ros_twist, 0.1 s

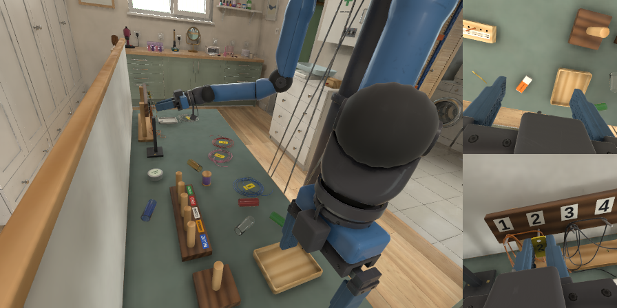R 557 -378 129, 97 -3 -26, -3 -100 -1, 20. L 433 469 188, 0 0 -100, 0 -100 0, 94. Base. Camera 633 591 477, -36 -78 -51, -93 36 11

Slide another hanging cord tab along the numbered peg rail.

right_twist: {linear: {x: 0.048, y: 0.001, z: -0.010}, angular: {x: 0.00, y: 0.00, z: 0.00}}
right_gripper: {position: 0.000}
left_twist: {linear: {x: 0.000, y: 0.000, z: 0.000}, angular: {x: 0.00, y: 0.00, z: 0.00}}
left_gripper: {position: 0.094}
cmd_vel: {linear: {x: 0.000, y: 0.000}, angular: {z: 0.00}}
